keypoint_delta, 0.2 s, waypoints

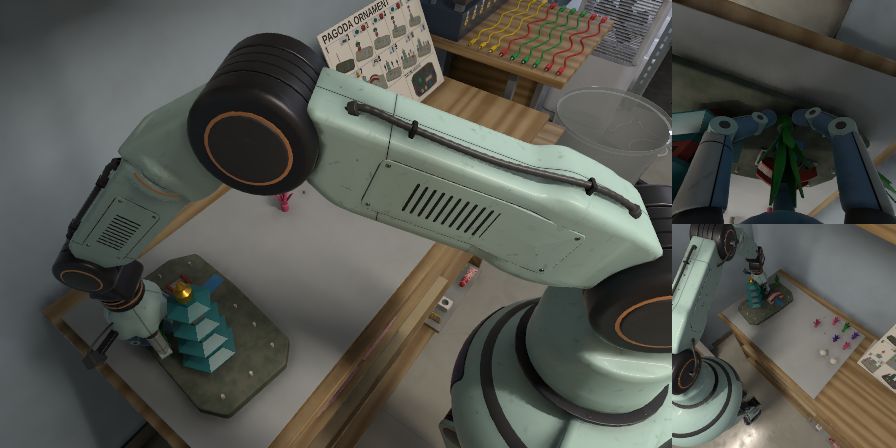R -303 710 366, 2 100 6, -62 -3 79, 22, tips 0 -19 146, 17 10 146, -17 9 146. Base. Camera 1516, 0 75 66, 100 0 0

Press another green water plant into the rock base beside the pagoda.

R500500500510500487490499513t500492501i507504501m494504501
